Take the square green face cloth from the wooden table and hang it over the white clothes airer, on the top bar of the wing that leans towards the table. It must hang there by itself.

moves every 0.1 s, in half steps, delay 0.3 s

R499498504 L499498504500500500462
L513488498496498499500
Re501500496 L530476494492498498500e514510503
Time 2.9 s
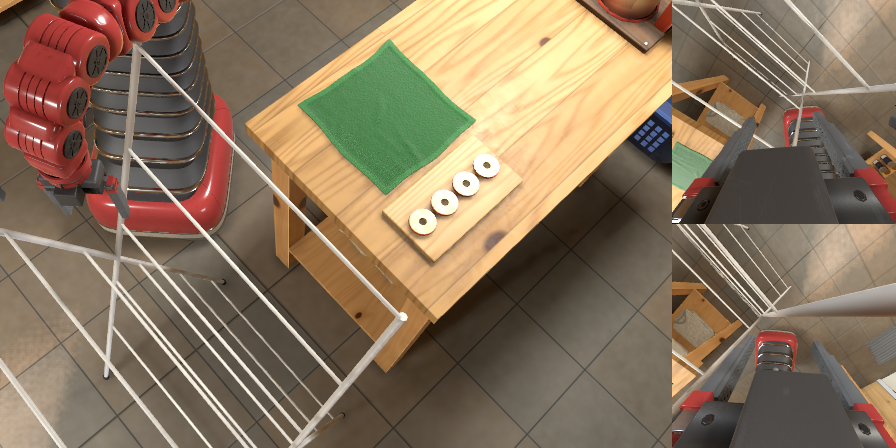C567 R368747361500600500400500503080e342676404 L419747355500600500400500503080e436680402

Re501500496 L560454484485494495500e530506512
L587436474477492493500
L608422469471490492500
L619414467469490492500
L623410465469490492500
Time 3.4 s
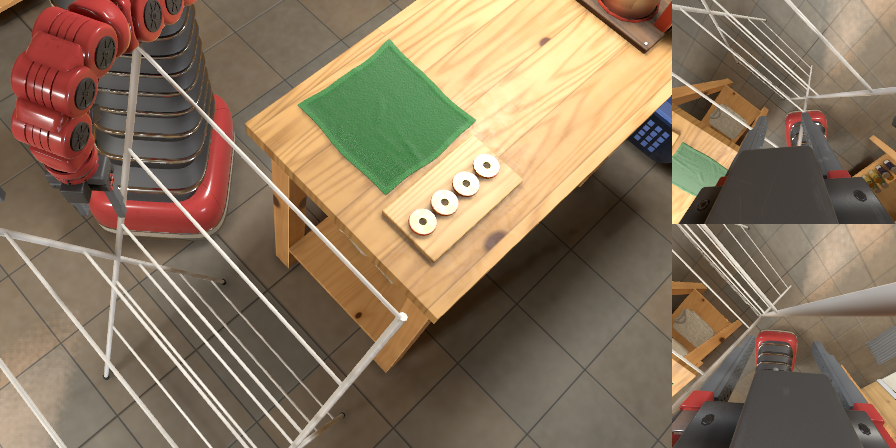C567 R368747361500600500400500503080e342676404 L424743354501600495400501501042e438680403

L624408463467490489500
L624408463467490489500
Re503500495 L623408465467490489500e554486517
L625408468465488491500
L626408470463488491500
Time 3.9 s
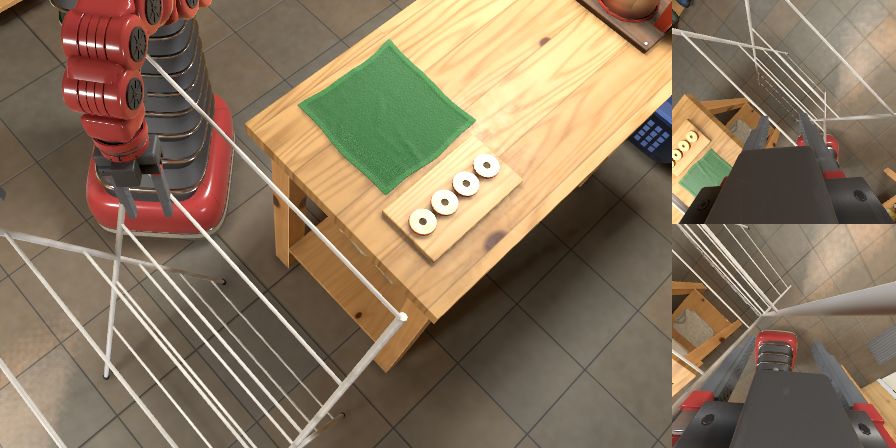C567 R368747361500600500400500503080e342676404 L447726346508596475400507494042e450676409

L631414479464486489500
L633414488464488487500
L636422503474490487500
L637434521488492489500
L636454543502494490500
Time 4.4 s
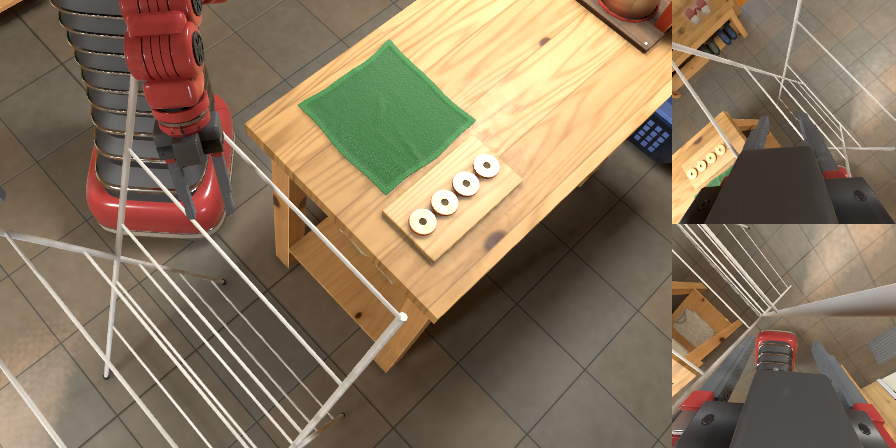C567 R368747361500600500400500503080e342676404 L472709340517587455402510484042e462674414

Re503500496 L632472565508496489500e573470535
Re503498496 L627498580510498490500e569488551
L618524591512498490500
L608554595514500493500
L594574592515502495500
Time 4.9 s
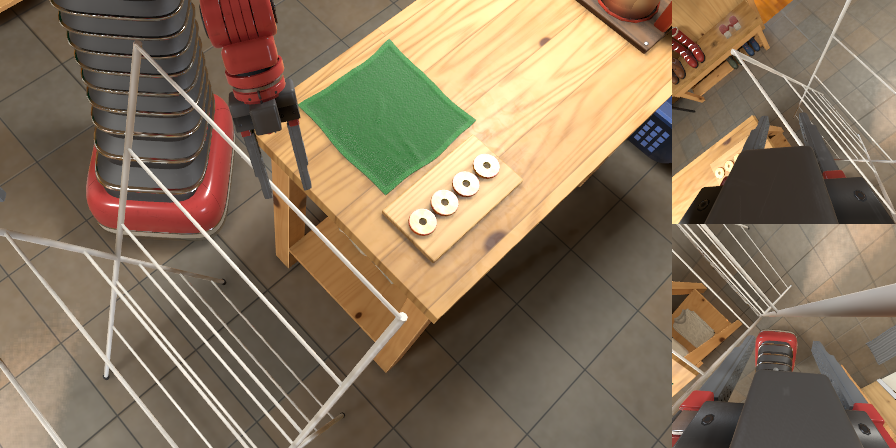C567 R368747361500600500400500503080e342676404 L499699346525583451404517479042e475670419

R498498502 L583592586517504497500
L573602582517506497500
L568612579518506500500
L562616578516506499500e518578532
L560616575516506499500e505592515
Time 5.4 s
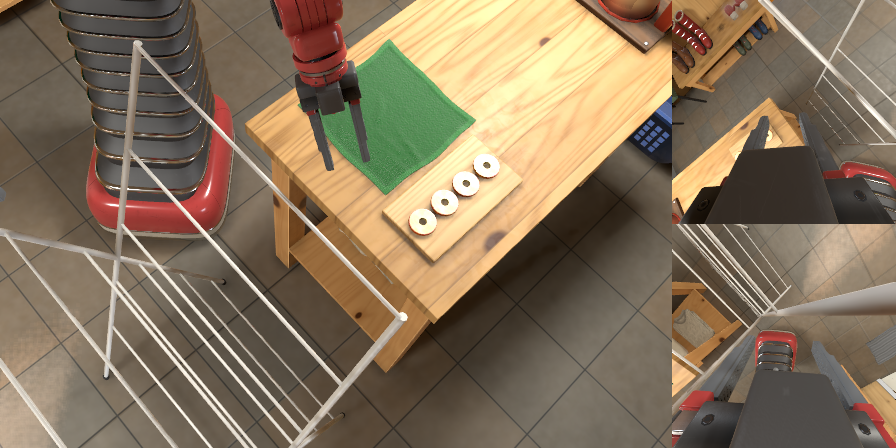C567 R368747361500600500400500503080e342676404 L519711363528587459404523482042e486676431

L559620573514506501500e499604504
L555622570514506501500e495604497
L555624572514504501500e496602491
L555622572515504499500e496600487
L556622576516504499500e502596492
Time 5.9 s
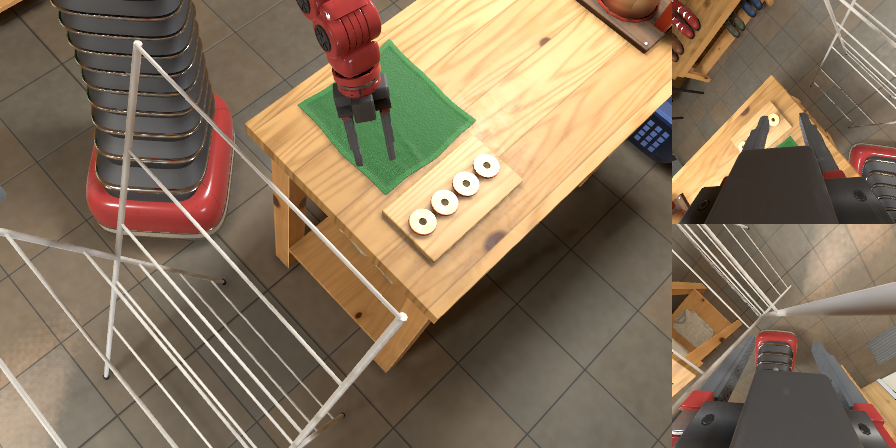C567 R368747361500600500400500503080e342676404 L532734378527590467404524489042e489692437

L554626576518506500500
L554626576518506500500
L550624575518506500500e528562532
L544624576516506501500e531558539
L534628574511504504500e534558545
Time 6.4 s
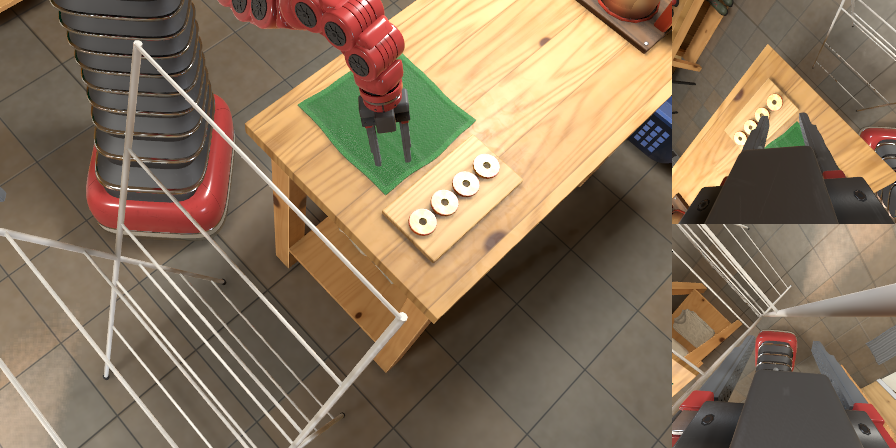C567 R368747361500600500400500503080e342676404 L543759391525594475403524495042e490711437

L524630572504502511500e540560553
L517630571498498518500e543560560
L506630571493496523500
L497624567491496525500
L487616563491496527500
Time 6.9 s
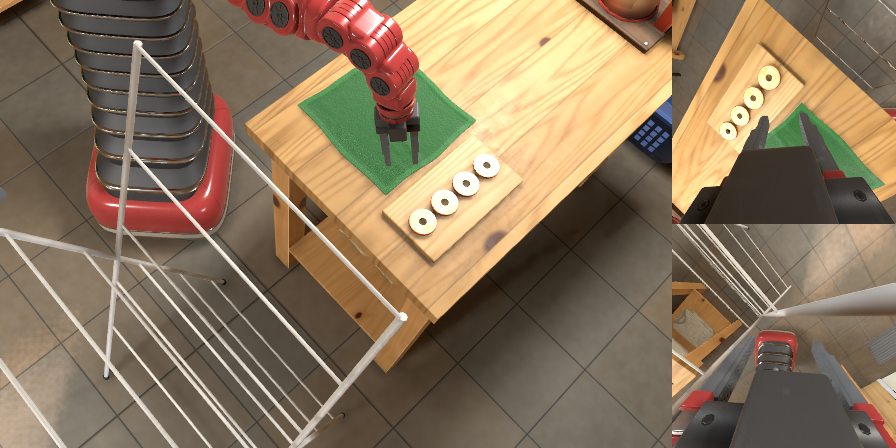C567 R368747361500600500400500503080e342676404 L551785405521596483402521500042e496723445

L484594550491496523500
L484572540494496519500
L486546528
L493524517496498507500
hold
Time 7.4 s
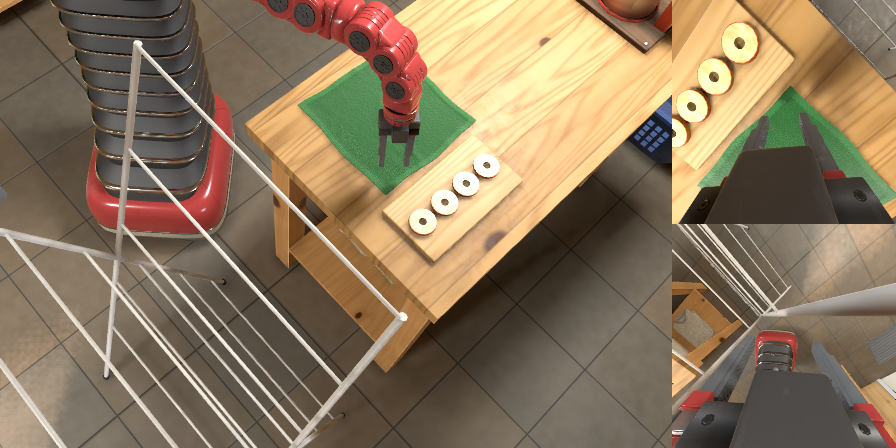C567 R368747361500600500400500503080e342676404 L550809417505598479400504497042e505733457

hold
L498496502500500500500
L498496502
hold
hold
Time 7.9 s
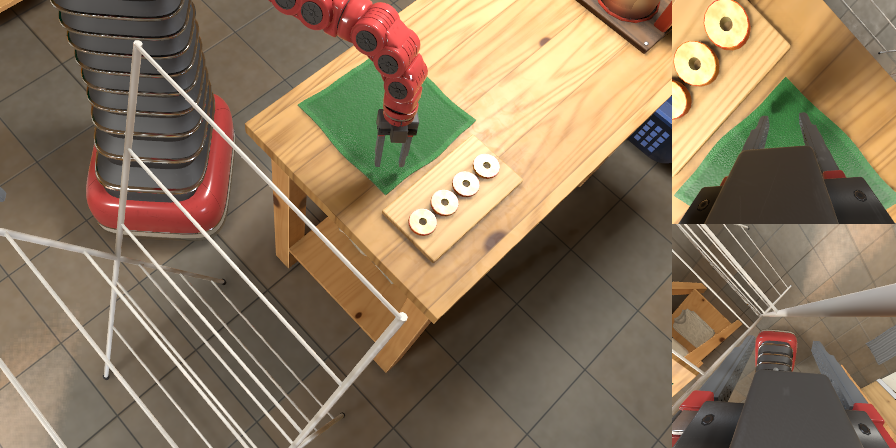C567 R368747361500600500400500503080e342676404 L550813419500597477400500496042e508735461

L497506504
L495522503
L495534503500500498500
L497536504
L497530504
L497520504
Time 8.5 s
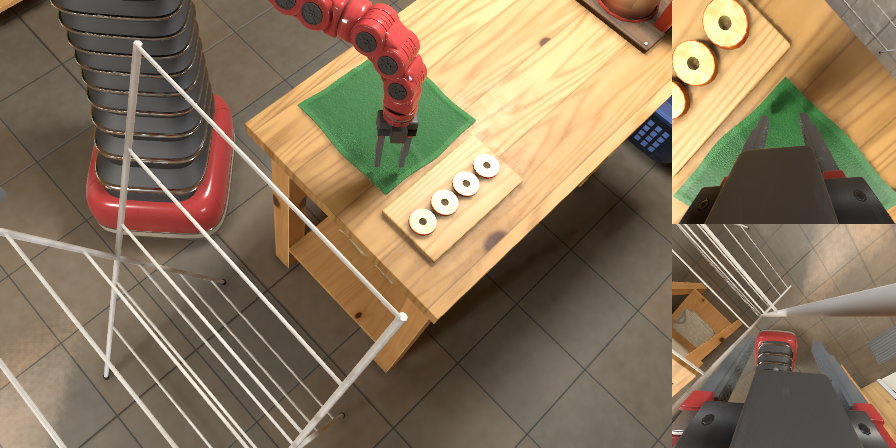C567 R368747361500600500400500503080e342676404 L549815420501597477400500496042e508735461

L498510502
L500504502
hold
hold
L500502502
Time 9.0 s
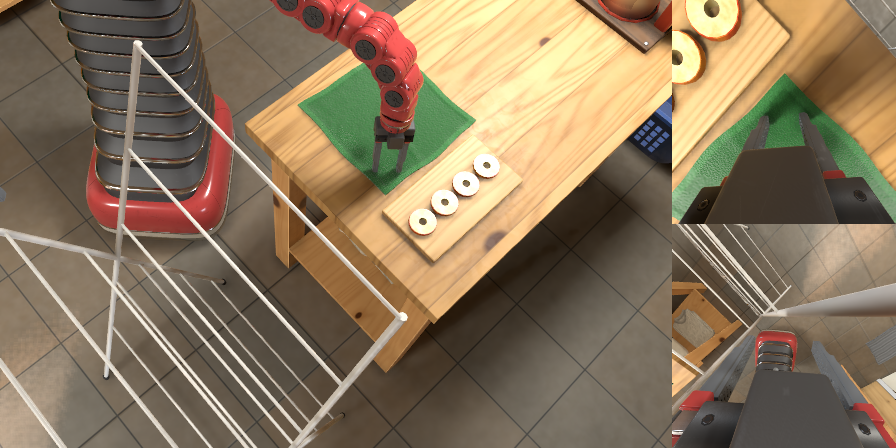C567 R368747361500600500400500503080e342676404 L549820420501597478400500496042e508737461

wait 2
L500502502500500500490
L500502502500500500490
L498502502500500500490
L498500502500500500490
L498500502500500500490
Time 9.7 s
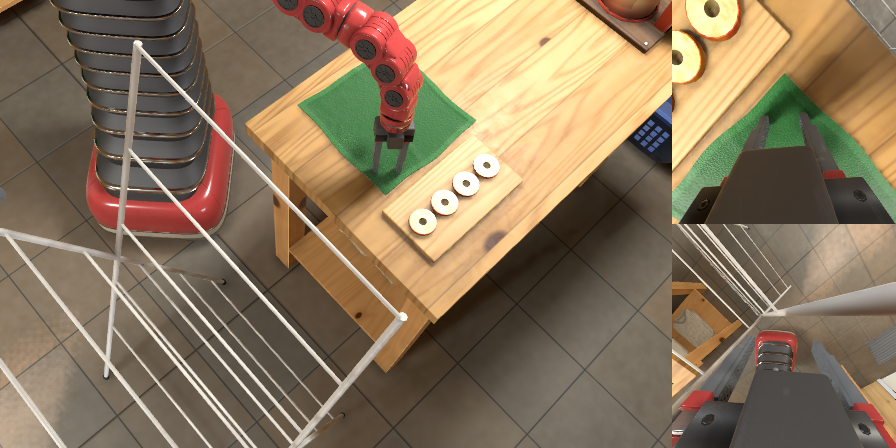C567 R368747361500600500400500503080e342676404 L549820420501597478400500496042e509737460

L499502504500500500490
L499502504500500500490
L499500504500500500491
L499500504500500500494
L500502502
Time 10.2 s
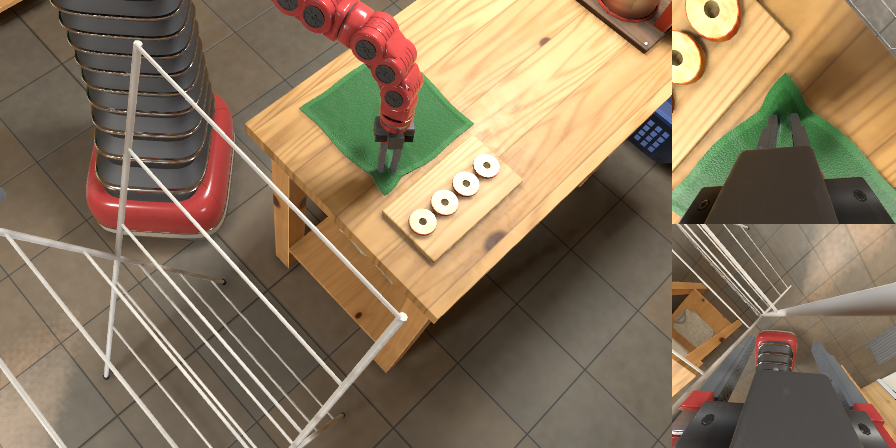C567 R368747361500600500400500503080e342676404 L549820420501597478400500496013e509737460

hold
hold
hold
L498500502
hold
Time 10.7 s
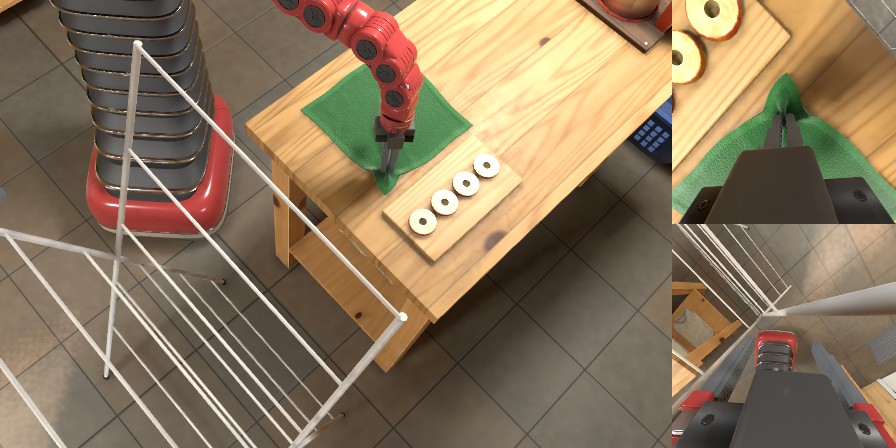C567 R368747361500600500400500503080e342676404 L549820420501597478400500496006e509736460

L498502502
hold
hold
hold
hold
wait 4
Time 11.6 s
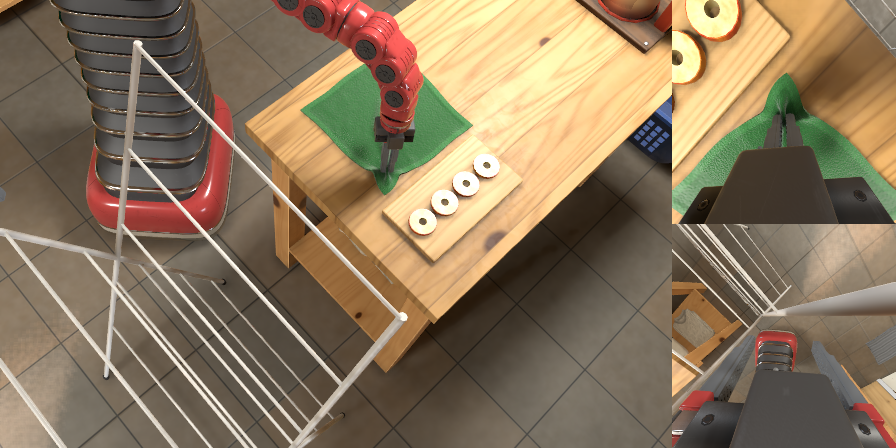C567 R368747361500600500400500503080e342676404 L549820420501597478400500496006e509736460

L500500502
hold
hold
L498502502
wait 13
L500500502
hold
hold
L498502502
hold
hold
hold
hold
hold
hold
hold
L497474493498498500500
L495448483496496499500
L493410466493492496500
L486380456492490498500
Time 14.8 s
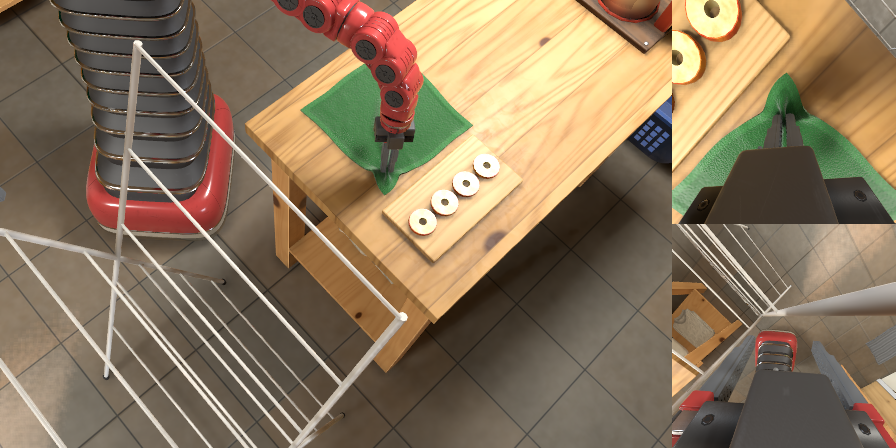C567 R368747361500600500400500503080e342676404 L549820420501597478400500496006e509736460

L485360450490488498500
L484352446490488498500
L481352441488488498500e479438463
L481352441490488498500e485422471
L477352440490488498500e487416473
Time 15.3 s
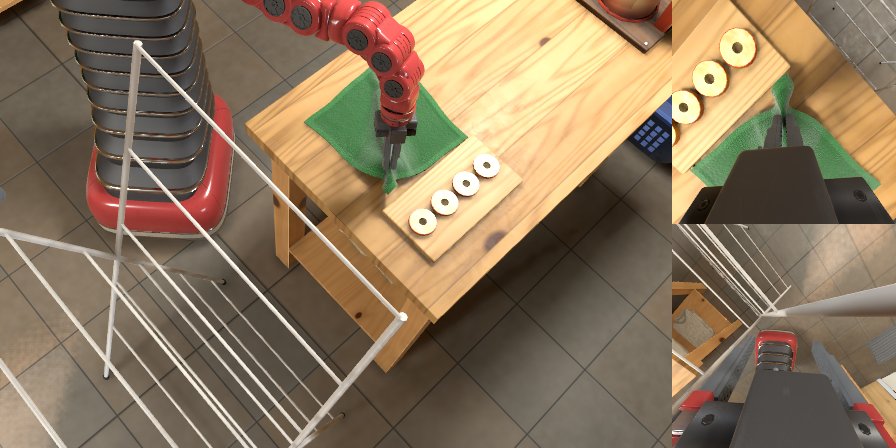C567 R368747361500600500400500503080e342676404 L548804413504597474400501491006e502735456

L477350440490488498500
L473352440488486498500
L470354437486484497500
L468356435483482495500
L466358434480480496500
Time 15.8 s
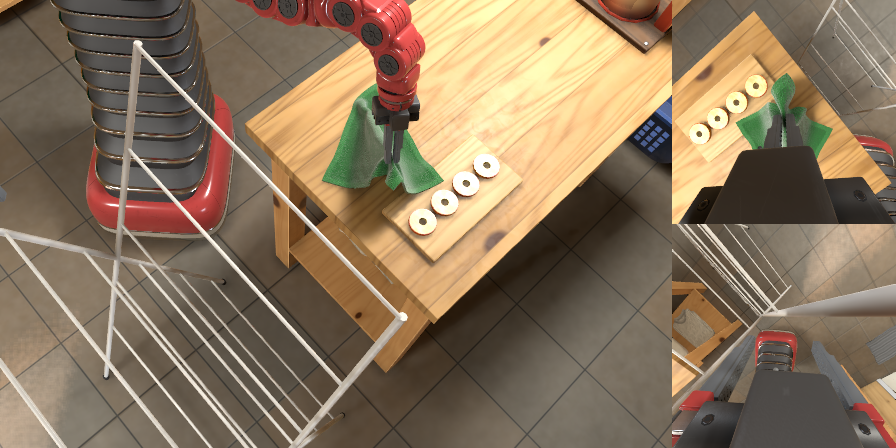C567 R368747361500600500400500503080e342676404 L545776401508594468402503483006e498722450

L464358434480478496500
L464358434480476496500
L462356433481476494500
L458360433479476494500
L458368433479478494500
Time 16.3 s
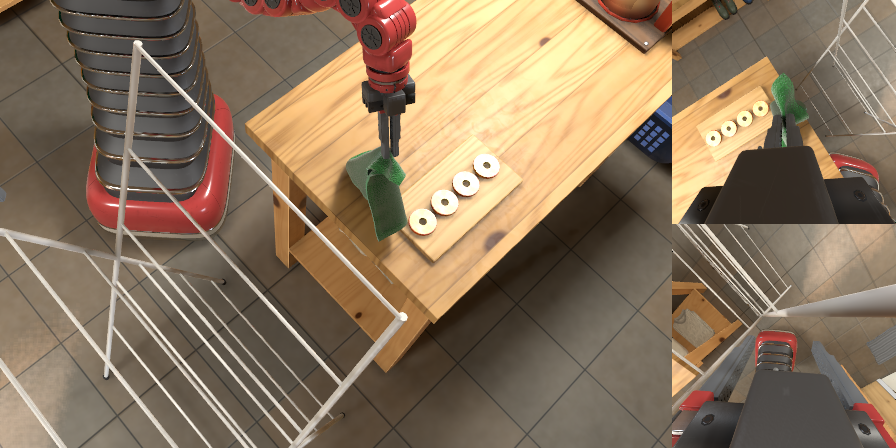C567 R368747361500600500400500503080e342676404 L539749388515590459405503470006e494709442

L460376437481478494500
L465394448483482495500e478444475
L471418460486486497500
L482446476
L490470490
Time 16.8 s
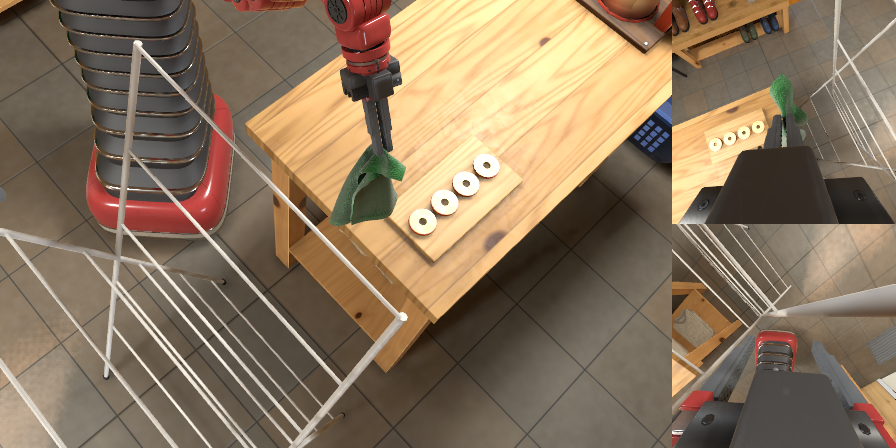C567 R368747361500600500400500503080e342676404 L532722375526583451411502455006e488696434

L496488497498498500500
hold
hold
L495496503
hold
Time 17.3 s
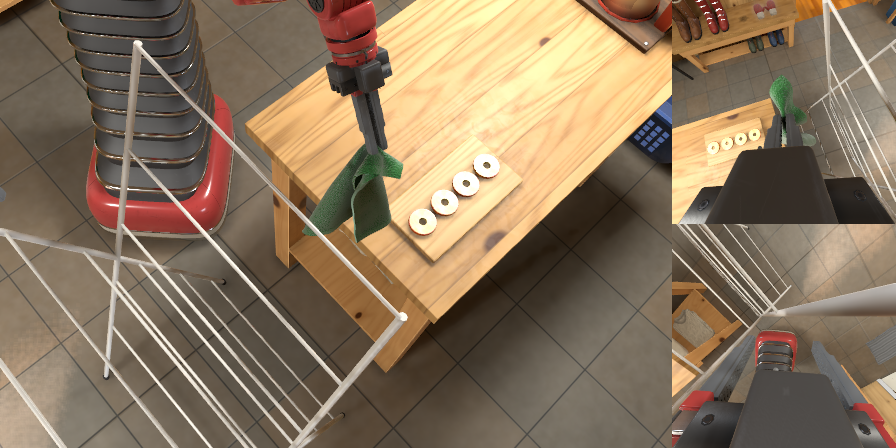C567 R368747361500600500400500503080e342676404 L529712369530580448414500450006e486690432

hold
hold
hold
hold
hold
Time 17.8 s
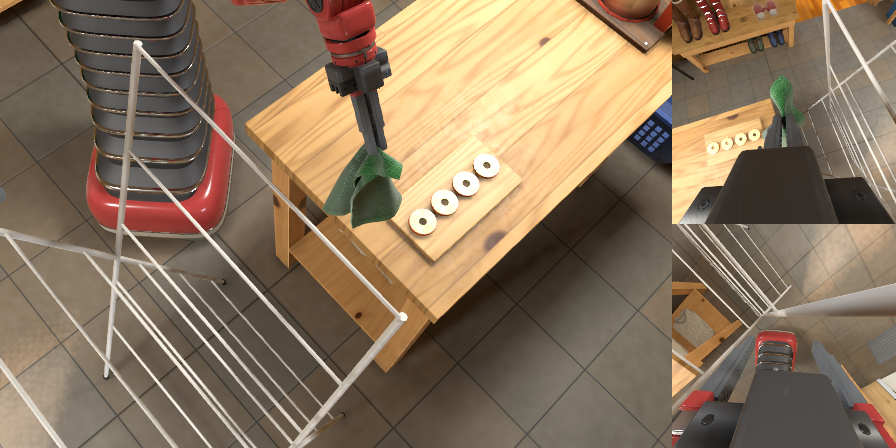C567 R368747361500600500400500503080e342676404 L529712369530580448414500450006e486690432

hold
hold
hold
hold
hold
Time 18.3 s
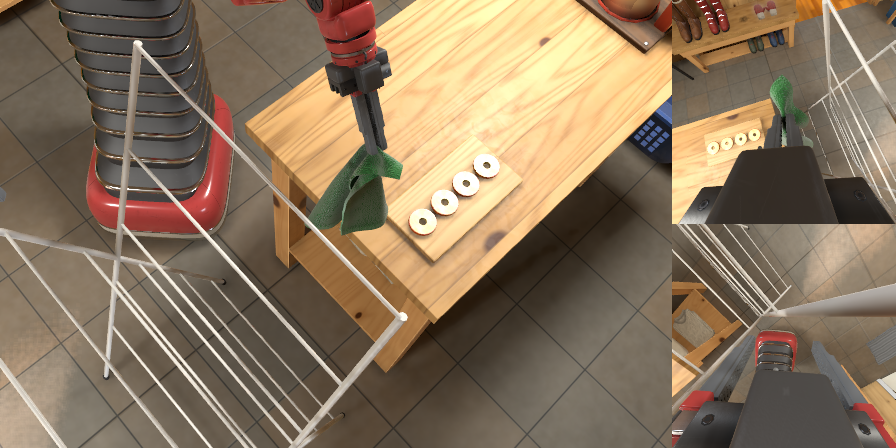C567 R368747361500600500400500503080e342676404 L529712369530580448414500450006e486690432

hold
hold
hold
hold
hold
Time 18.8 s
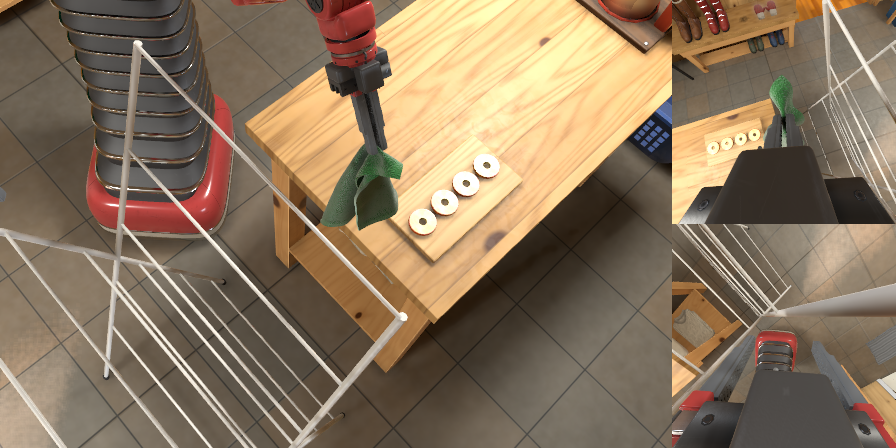C567 R368747361500600500400500503080e342676404 L529712369530580448414500450006e486690432

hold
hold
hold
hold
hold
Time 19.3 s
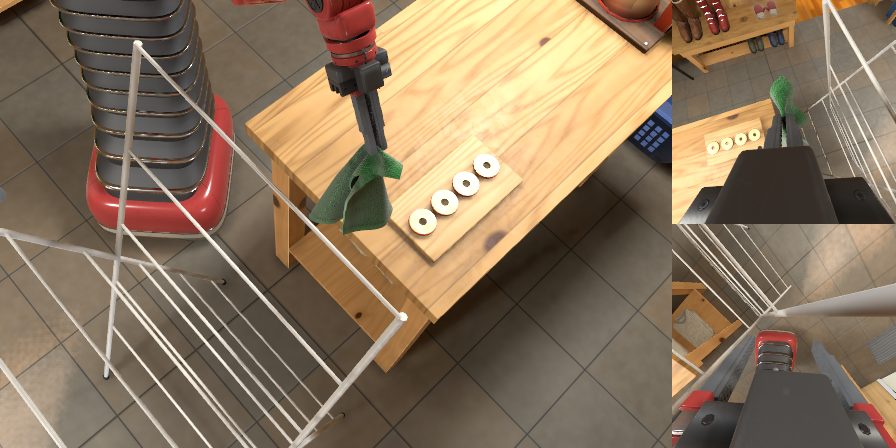C567 R368747361500600500400500503080e342676404 L529712369530580448414500450006e486690432

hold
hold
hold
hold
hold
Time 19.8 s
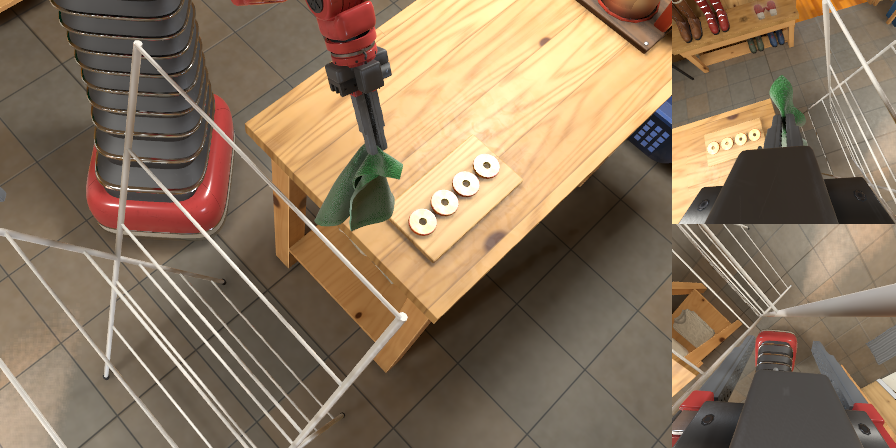C567 R368747361500600500400500503080e342676404 L529712369530580448414500450006e486690432

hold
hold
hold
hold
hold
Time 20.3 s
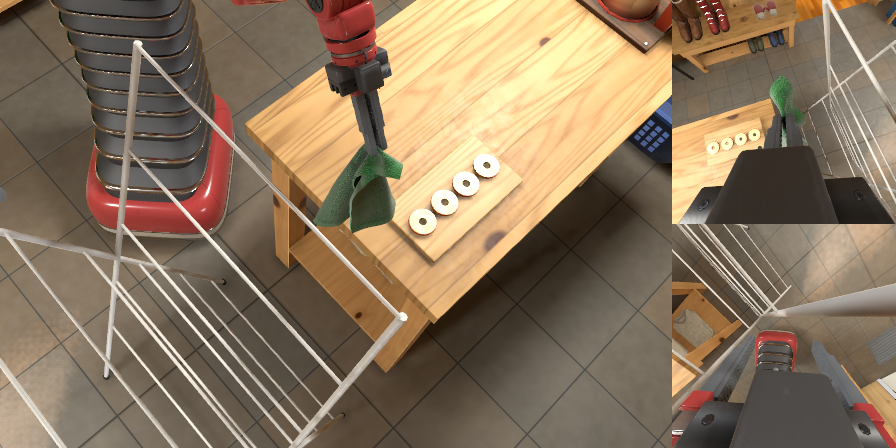C567 R368747361500600500400500503080e342676404 L529712369530580448414500450006e486690432

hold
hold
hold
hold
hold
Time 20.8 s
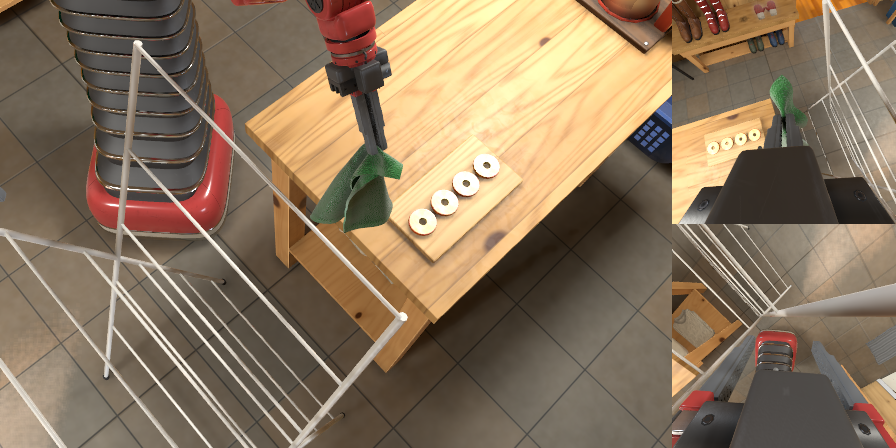C567 R368747361500600500400500503080e342676404 L529712369530580448414500450006e486690432

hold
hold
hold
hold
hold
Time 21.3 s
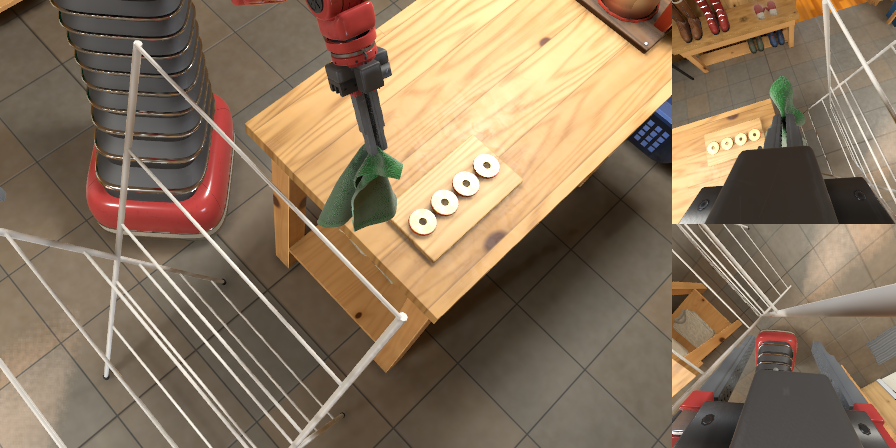C567 R368747361500600500400500503080e342676404 L529712369530580448414500450006e486690432

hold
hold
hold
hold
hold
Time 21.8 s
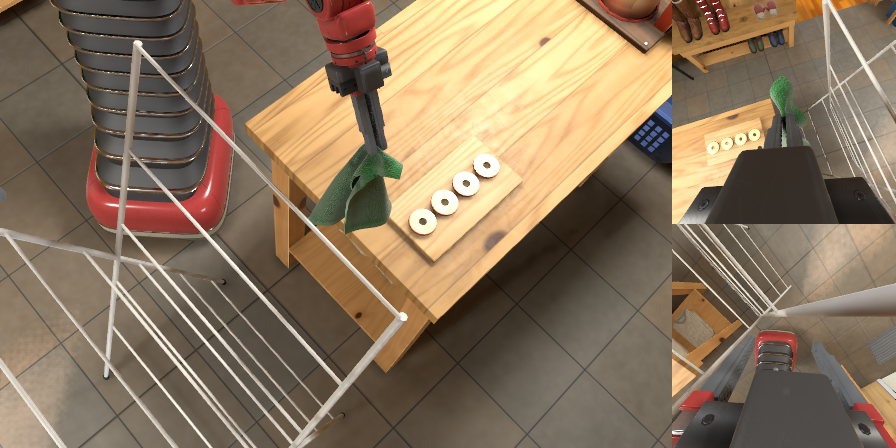C567 R368747361500600500400500503080e342676404 L529712369530580448414500450006e486690432

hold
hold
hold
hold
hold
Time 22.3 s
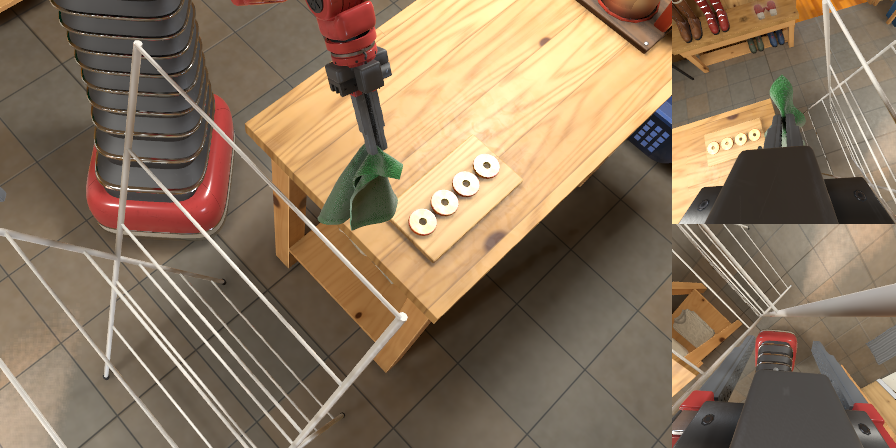C567 R368747361500600500400500503080e342676404 L529712369530580448414500450006e486690432

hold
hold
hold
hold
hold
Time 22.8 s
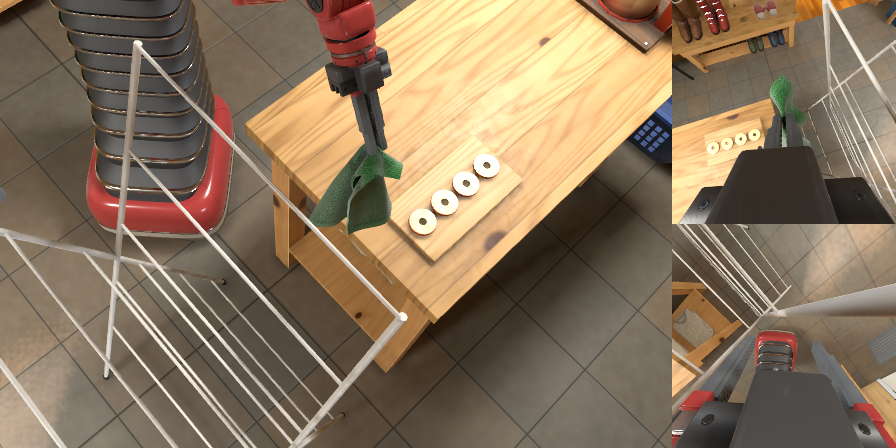C567 R368747361500600500400500503080e342676404 L529712369530580448414500450006e486690432

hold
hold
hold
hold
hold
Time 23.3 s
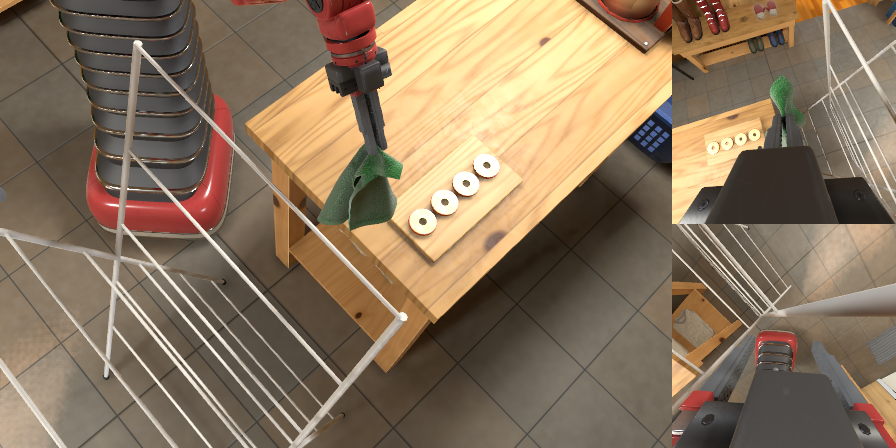C567 R368747361500600500400500503080e342676404 L529712369530580448414500450006e486690432

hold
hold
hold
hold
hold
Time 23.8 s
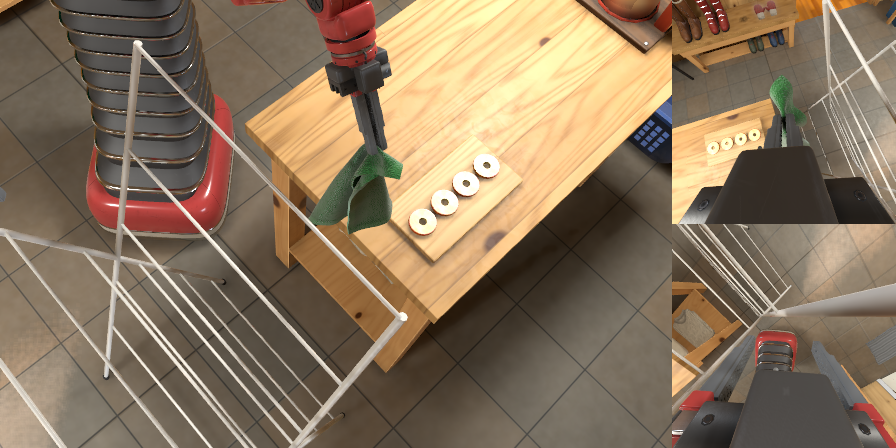C567 R368747361500600500400500503080e342676404 L529712369530580448414500450006e486690432

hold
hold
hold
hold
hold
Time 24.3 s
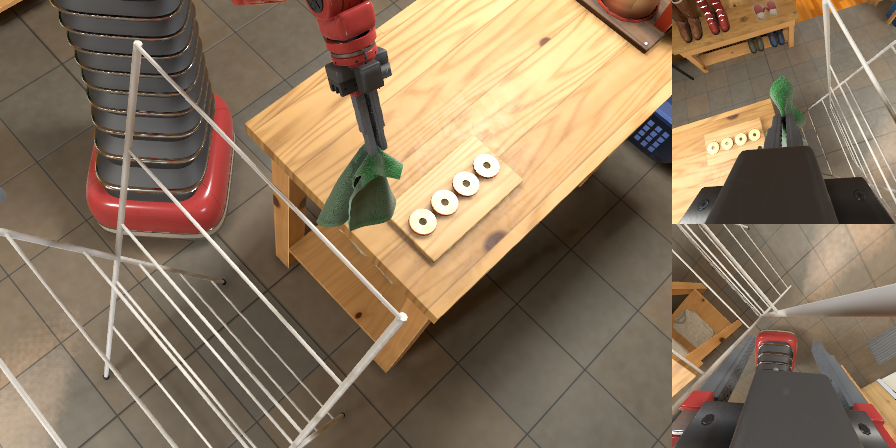C567 R368747361500600500400500503080e342676404 L529712369530580448414500450006e486690432

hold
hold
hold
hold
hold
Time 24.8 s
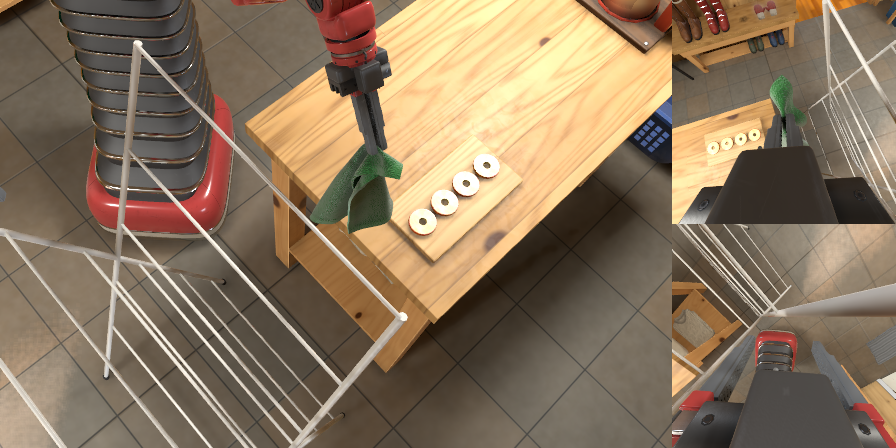C567 R368747361500600500400500503080e342676404 L529712369530580448414500450006e486690432

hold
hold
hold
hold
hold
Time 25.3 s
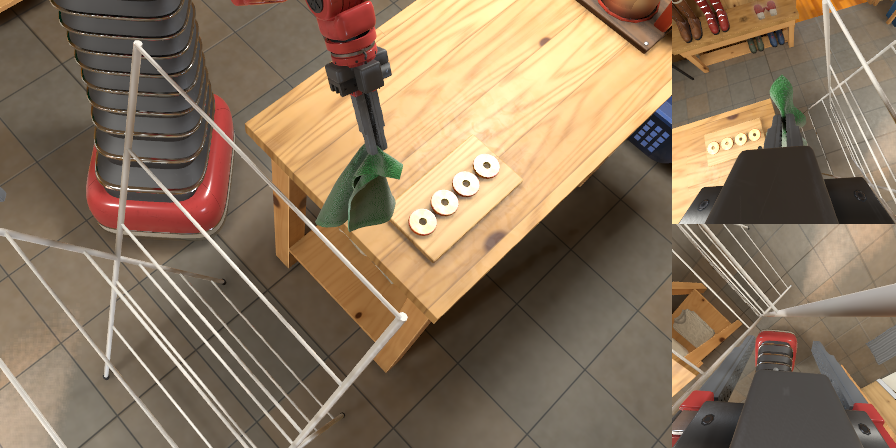C567 R368747361500600500400500503080e342676404 L529712369530580448414500450006e486690432

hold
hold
L475482491503498495500
L451470478506496491500
L419456455509494487500e438456461
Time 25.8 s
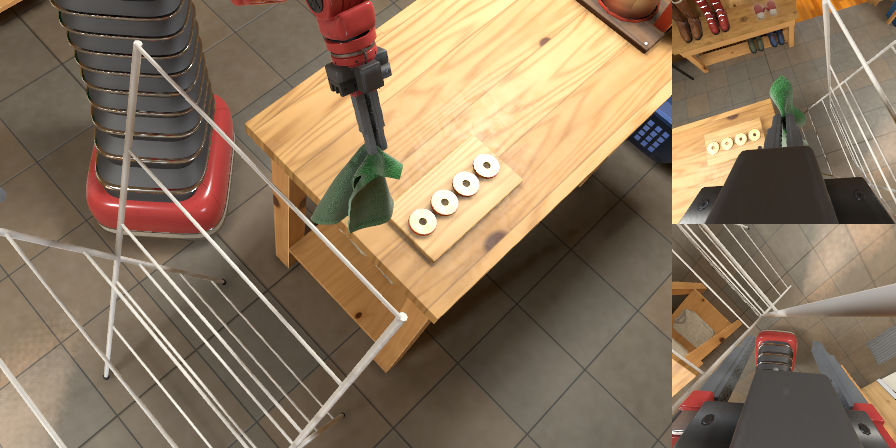C567 R368747361500600500400500503080e342676404 L529712369530580448414500450006e486690432

L400450441511494488500e436444455
L387452431511494486500e431440447
L384458428511494488500e428442441
L382470426509494487500
L382486427511494488500
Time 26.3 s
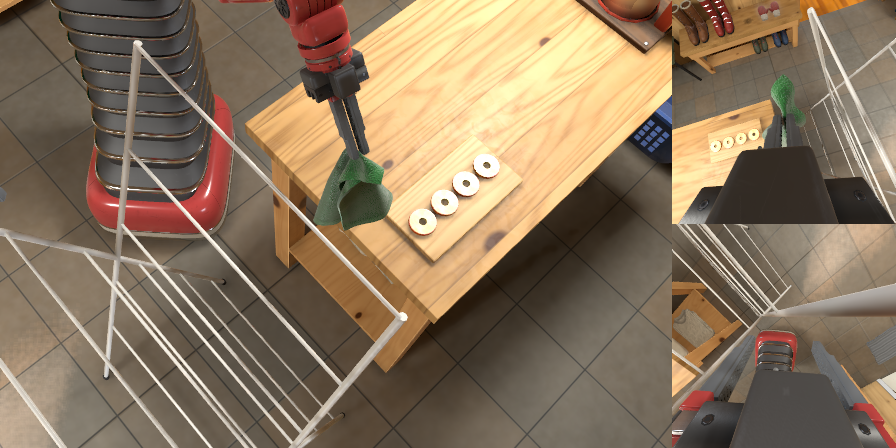C567 R368747361500600500400500503080e342676404 L520707363535580452415506448006e478685427

L387512431514494491500
L396536438520494492500
L415566456524492494500
L434588475525490497500
L456602495525490497500
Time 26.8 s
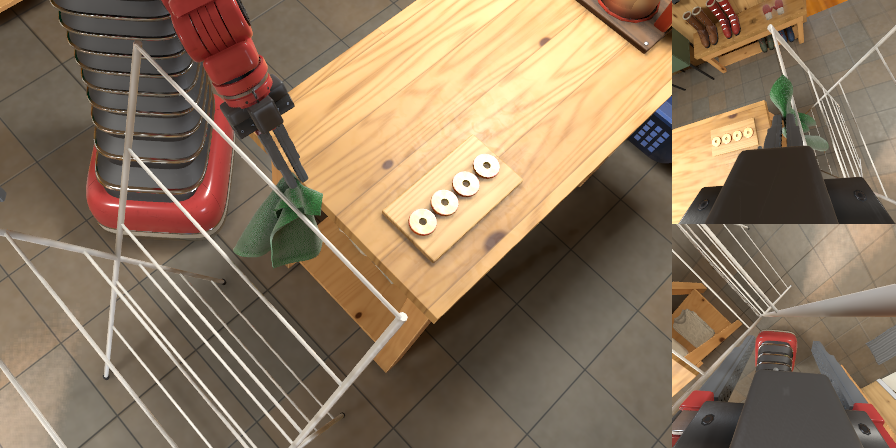C567 R368747361500600500400500503080e342676404 L497702348544581460418518445006e463675415

L470606506525490499500
L480596508525492497500
L484580501525492499500
L486570497522494502500
L485564495517494505500
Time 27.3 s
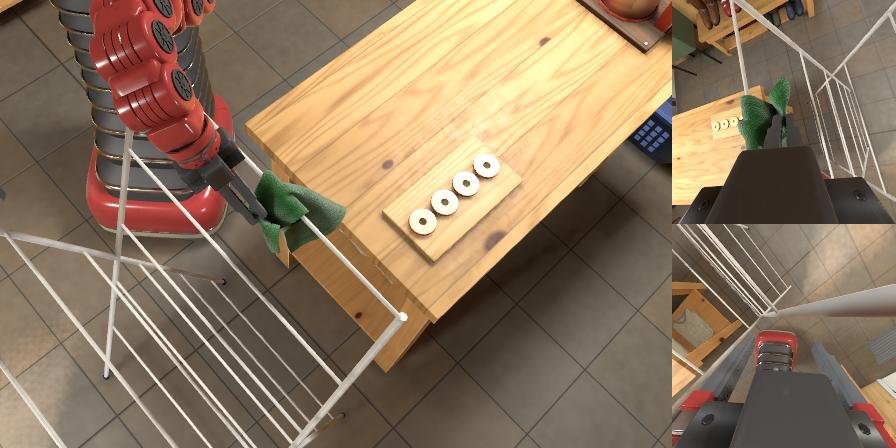C567 R368747361500600500400500503080e342676404 L485719343548585477422529444006e452677405

L487562495515494509500e479504453
L487560493513494509500e475512452
L489552496511496508500e478516459
L490540498e483518472
L492526500e491514486
